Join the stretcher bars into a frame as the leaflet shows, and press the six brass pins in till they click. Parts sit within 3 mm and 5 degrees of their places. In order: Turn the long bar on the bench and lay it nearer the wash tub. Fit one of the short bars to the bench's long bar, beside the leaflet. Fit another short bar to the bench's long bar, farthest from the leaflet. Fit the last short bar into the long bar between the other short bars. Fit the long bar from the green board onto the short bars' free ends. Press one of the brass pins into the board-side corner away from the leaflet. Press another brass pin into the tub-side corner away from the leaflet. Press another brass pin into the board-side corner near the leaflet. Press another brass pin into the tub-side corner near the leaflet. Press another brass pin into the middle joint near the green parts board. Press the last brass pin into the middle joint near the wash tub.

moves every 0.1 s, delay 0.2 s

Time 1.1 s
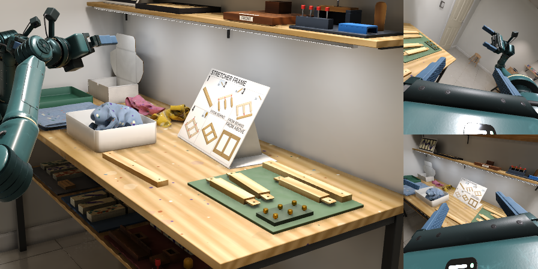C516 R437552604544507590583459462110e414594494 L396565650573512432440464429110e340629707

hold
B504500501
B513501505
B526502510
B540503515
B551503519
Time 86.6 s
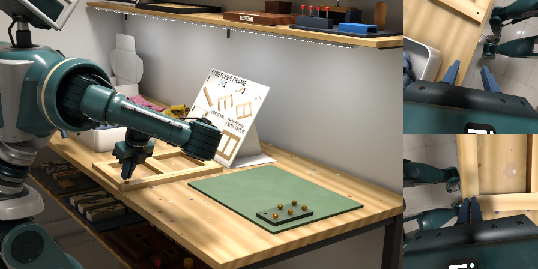C516 R445655658472590532575501566005e503603578 L391645728529591469427499431049e303582732

hold
hold
R505489498500501500500
R510480495500503500500
R517483491500509500500
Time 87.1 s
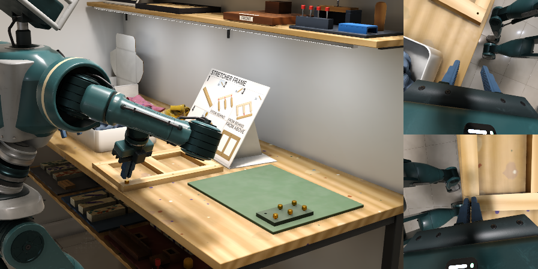C516 R445655658472591531575501566005e503603578 L391645728529591469427499431049e303582732

R523492487500515500504
R529498484500518500500e494485466
R531499483500519500500
R533500482500519499500
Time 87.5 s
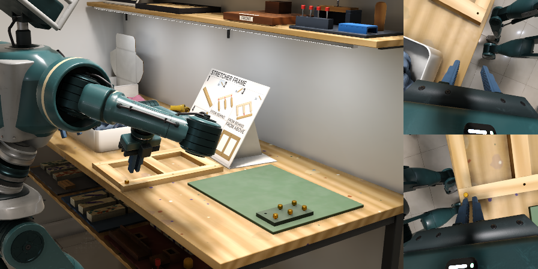C516 R453649654477591536584500554009e503598570 L391645728529591469427499431049e303582732

R533500482500519499500
R533499482500519500500
R533499481500519500503
R533500481500518500500
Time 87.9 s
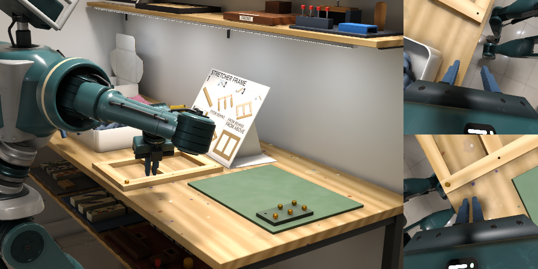C516 R468648646489591541597500525009e498590552 L391645728529591469427499431049e303582732

R533500481500518500505
R533499481500519500500
R533499481499519499500
R533500481499519499500
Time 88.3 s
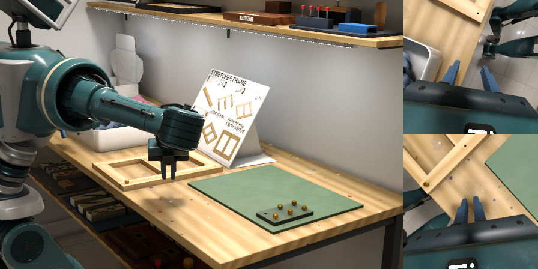C516 R482648638500591543600501499014e491584541 L391645728529591469427499431049e303582732

R532500481500519500503
R532499480500519500500
R532499480500519500500
R533499480500519499500
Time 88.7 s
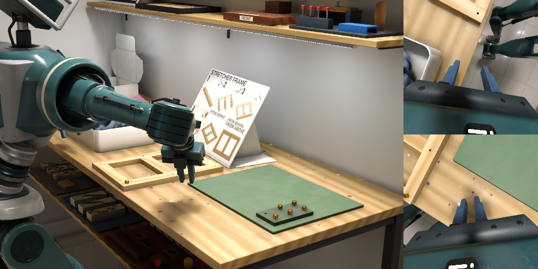C516 R496648630511591540596501472017e486580535 L391645728529591469427499431049e303582732

R533499480500518499503
R532499480500518500500
R532500480500519500500
R532500480500519500500
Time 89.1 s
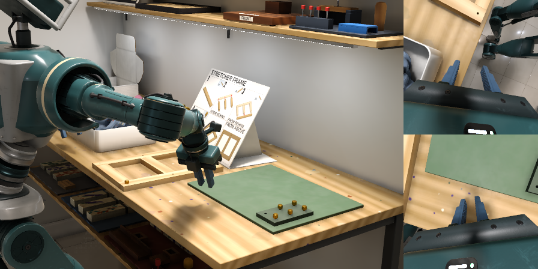C516 R509648622522591536585500447020e483577531 L391645728529591469427499431049e303582732

R532499480500519500500
R532499480500519500500
R532499479499519499504
R532499479499518499500
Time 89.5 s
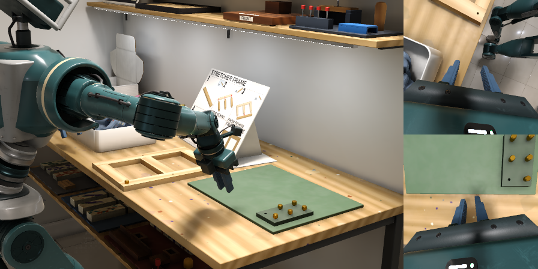C516 R523648614531591529567501426020e481576530 L391645728529591469427499431049e303582732

R531499479500518500500
R531499480500519500500
R531500480500519500503
R530500481500519499500
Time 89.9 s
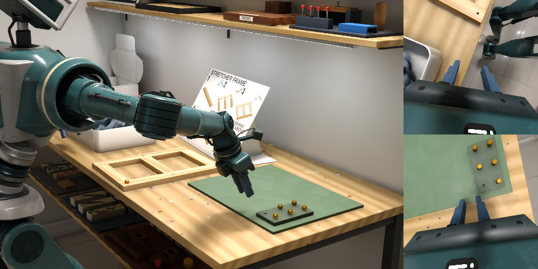C516 R536647605537591519545500411024e482576531 L391645728529591469427499431049e303582732

R528500481500519499500
R524501483500517500500
R521504486500514500500
R515511490499509500500
